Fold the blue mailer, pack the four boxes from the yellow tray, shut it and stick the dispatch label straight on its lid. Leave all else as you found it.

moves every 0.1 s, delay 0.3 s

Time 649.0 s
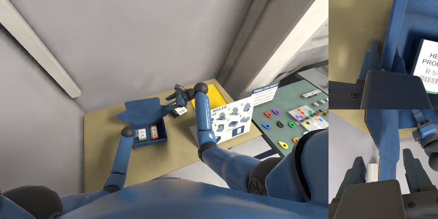C556 R506663370425565507503514401060e553647290 L442724342486594532597508522017e447655246 E494556

L500501500
L501498501
L501496502
L501493500
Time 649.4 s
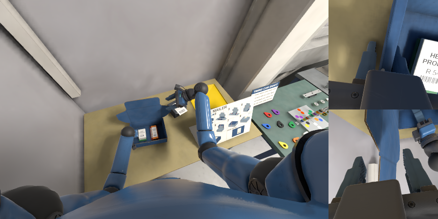C556 R507663369425566507503514401060e553647289 L442723340485594529597509522036e448655244 E494556

L501491499
L500494500501500500500
hold
hold
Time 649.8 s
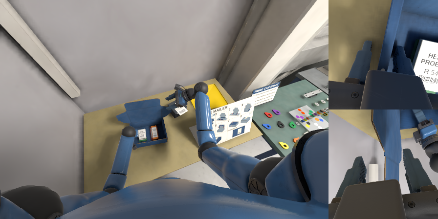C556 R506663369425566506503514401060e553646289 L443721340483594531597510523036e448655243 E494556

hold
L501483499
L501465499
L501455500
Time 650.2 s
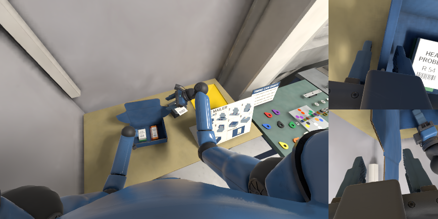C556 R507663369425566506503514401060e554646288 L443720340483593531597510523036e448655243 E494556

L500452500500498498524
L497454502499488489500
L494458505499477479500
L491457506499473475500
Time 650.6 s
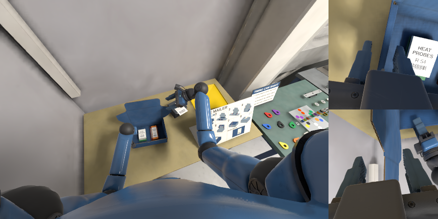C556 R507663369425566506503514401060e553646289 L443705340484593532597509523036e448655242 E494556

L490455506500472474500
L490456507500471474500
L490459509498471475500
L489463514497471475500
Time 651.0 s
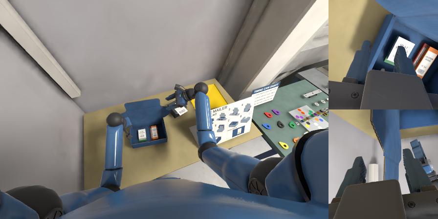C556 R507663369425566506503514401060e553646288 L440685342503596529583481553054e446654250 E494556

L488468520496472475500
L486475527495472475500
L484480534494472475500
L482487539494471475500
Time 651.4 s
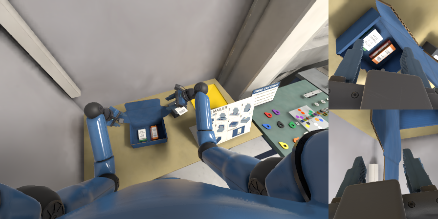C556 R507663369425566506503514401060e553646289 L436668347526591533540459582060e440652262 E494556

L481494541495471476500
L484501534496476479500
L488504524498482484500
L494504512499489492500
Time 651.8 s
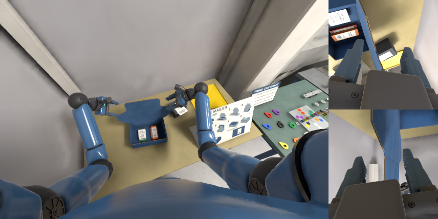C556 R507663369425566506503514401060e554646288 L428661362543581540486462591060e432646273 E494556

L499501503500496498500
hold
hold
R487509498498497500500 L500511500498502500505
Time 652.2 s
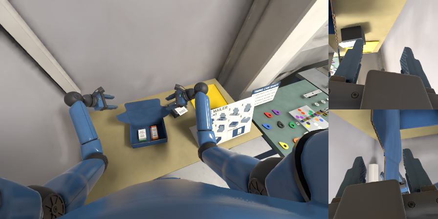C556 R507663369425566506503514401060e554646288 L424662371548573548459471586060e430645275 E494556

R473518496495494499500 L501521501495504500500
R468521495494493499500 L500525502494505501500
R468521495494493499500 L500525501493505501500
R469521495494492499500 L501524500493504500500
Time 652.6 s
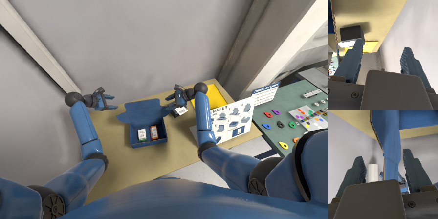C556 R504664369425566504505513401060e552646289 L424663371549574547459472587060e429645276 E494556

R472519494495493499500 L501522500494504500500
R483511496497496499500 L501513500
hold
hold
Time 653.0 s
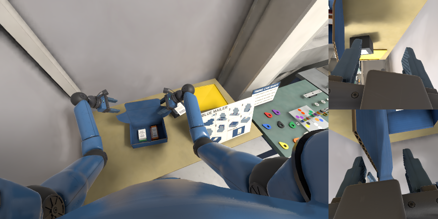C556 R489675366426567488518502402060e546642295 L425676371552578534467482592065e428642281 E494556

R501499499500500500460
R501500499500500500460 L500500499
R500500500500500500460
hold
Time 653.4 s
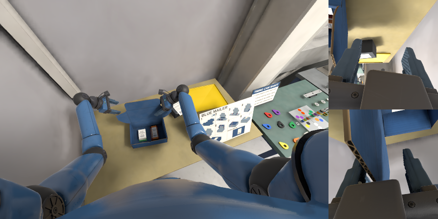C556 R486677366427567485520500402060e545642296 L425678372552579532468483593065e428642281 E494556

R500500500500500500460
R500500500500500500467
hold
hold
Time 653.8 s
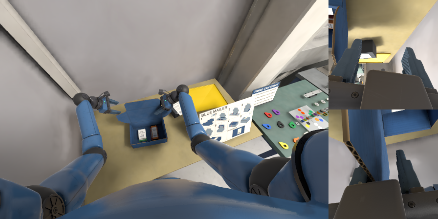C556 R486677366427567485520500402033e545642296 L425678372552579532468483593065e428642281 E494556

R501499499
hold
hold
hold
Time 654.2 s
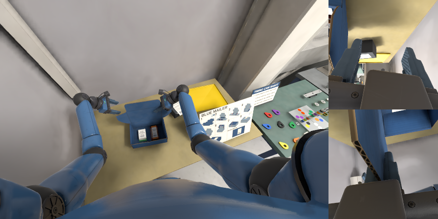C556 R486677366427567485520500402007e545642296 L425678372552579532468483593065e428642281 E494556

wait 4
L500500479
L502500460
L510499455502499496500
L518498461504499491500
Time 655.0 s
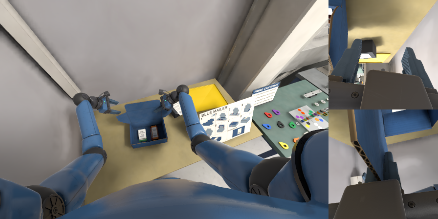C556 R486677366427567485520500402007e545642296 L425678368552579532468483593065e429643278 E494556

L526500472504500486500
R501499502 L532501484503501483500
L533502497500504480500
L533503506498508479500
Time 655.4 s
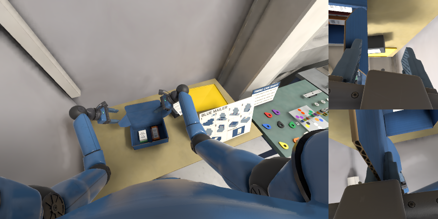C556 R486677365428567483523500403007e545641297 L432678353560570537464482592065e435651263 E494556

L531503514498510478500
L528503516498511479460
L527504513499511480460
L526505508500510482460
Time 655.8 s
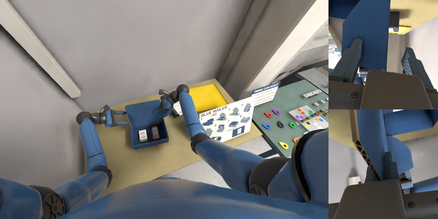C556 R487677366428567484521500402007e545642297 L446679354582548529470494595065e434650266 E494556

L517504503500506489500
L507501501500502497460
L501500499500500500462
hold
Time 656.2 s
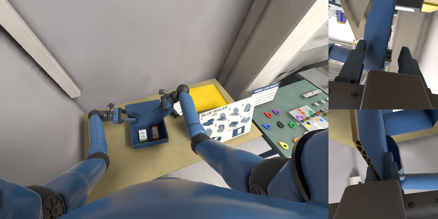C556 R487677365427567484521500402007e545642296 L455681358595526516483501599038e430644278 E494556

L499500500
hold
hold
hold
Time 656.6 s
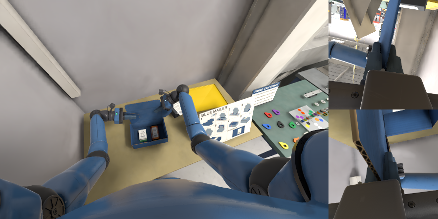C556 R486677366427567485521500402007e545642296 L456681358596525515484501599010e430644278 E494556

R500499500500501501528
hold
hold
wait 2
R500500499500500500500
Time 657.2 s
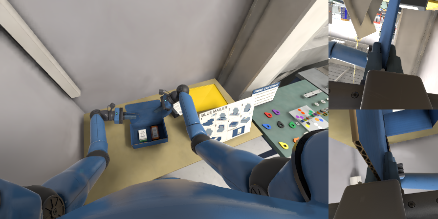C556 R486677366427567485521500402010e545642296 L456681358595526515484501599010e430644279 E494556

R523503504502502499500
R564508513506505498500
R572510506508508497500
R544507484509508495500
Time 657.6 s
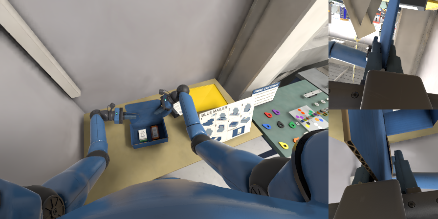C556 R487677366427567485520501402035e547642296 L456681358595526515484501599010e431644278 E494556

R513502469508507494500
R497500468506505497500
R488502469506502501500 L498500499502497501500
R483504469507500506500 L499501496507496502500
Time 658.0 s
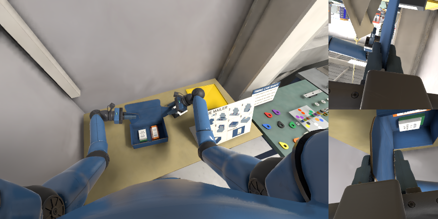C556 R510680364430572502509512401035e553649281 L455681358596526515485500599010e430644278 E494556

R482509469511499509500 L501502492513496503500
R483514471516498511500 L503503486518497504500
R487519475521498510500 L504506482523498505500
R495522480525499508500 L505509480526498505500
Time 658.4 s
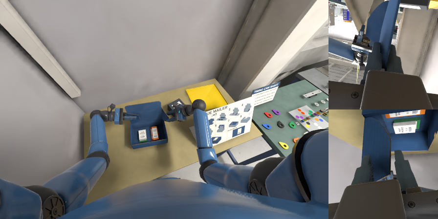C556 R506681351428568513505523403035e554654262 L456681356595526516485493599010e432646274 E494556

R501525484527500507500 L505512480528499505500
R502528488528500506500 L505515480529499505500
R506522490522500504500 L504514485523499504500
R513507491511500502500
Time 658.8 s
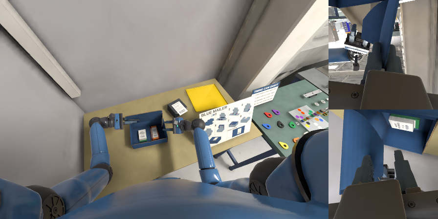C556 R502689342420553528502550413035e555655247 L457682349593526525486464592010e436650264 E494556

R516483491505495496465 L501503500
R514457490505486487500
R508442489505480480500 L501504499503500499500
R501436491506479479500 L501506497506500500500
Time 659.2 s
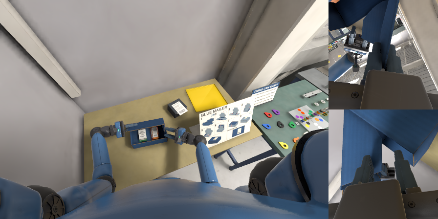C556 R506696337417536542499574433035e554653235 L458687343592523533489437577010e440653255 E494556

R488440493508479479500 L501507496508500500500
R473449493510476477500 L501508496508500500500
R457466492513474477500 L501508496509500500500
R443486493515474478500 L501509496509500500500
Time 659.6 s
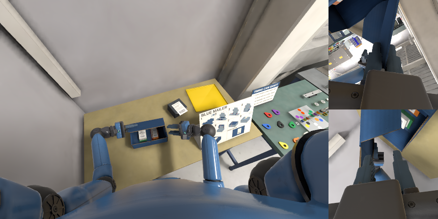C556 R508671332420556524536575445017e555654242 L459688342591523534490432572010e440654253 E494556

R436502495515476480500 L501507498507500500500
R434511497514477483500
R437519498514477483500
R443526500516477480500
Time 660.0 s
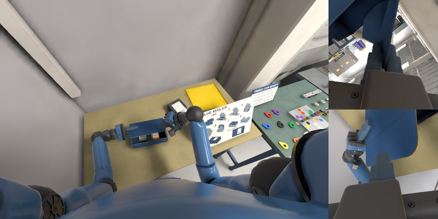C556 R488660328437577510575564481000e550654260 L459690340591521537492422562010e441654251 E494556

R461527494516482484500
R485523482513491493500 L500502501
R501524478510498499500
R504529483509501501500
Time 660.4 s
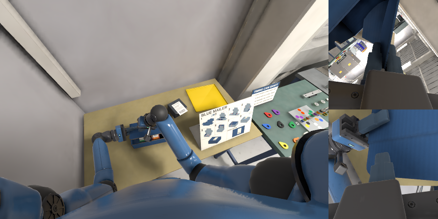C556 R463669327457589511589540522000e538652268 L460691339590520537492421561010e442654251 E494556

R503533491509501501500
R501532499508500501500
R499528506507500500500
R498523510507501500500
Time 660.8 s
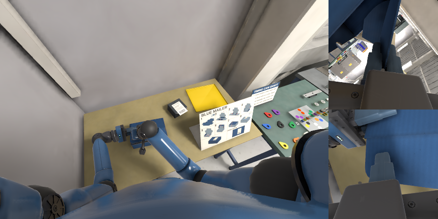C556 R462680319458588524589534531000e546654257 L459691339590520538493420560010e442654250 E494556

R498520513505501500500
R498518516502501499500
R499520512 L501502500503500498500
R500522502 L502510495513500500500
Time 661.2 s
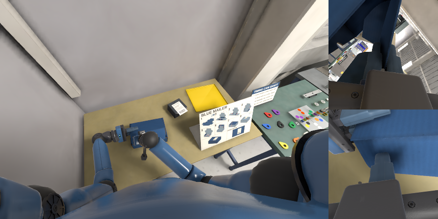C556 R461689322457583536588531535000e550655255 L459692339590520538493420560010e442654251 E494556

R501520495 L502513492516500501500
R501511493 L502512493513501501500
R501506494 L502510494510501500500
R501504495 L501509495508501500500
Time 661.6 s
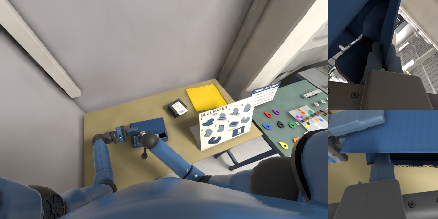C556 R461697323458583536589530535000e550655254 L460694338590517540494413550010e442654249 E494556

R501503497 L501507497506501499516
hold
hold
hold
